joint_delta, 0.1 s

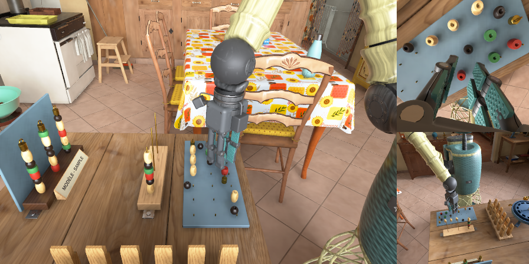R joints 163 24 15 137 -45 -40 98, 497 -211 51, 1 0 -100, -80 -60 -1, 28. Torso joints 467. Camera 613 266 427, -10 -84 -54, -100 9 4

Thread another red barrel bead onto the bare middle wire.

R500499499500503499502500
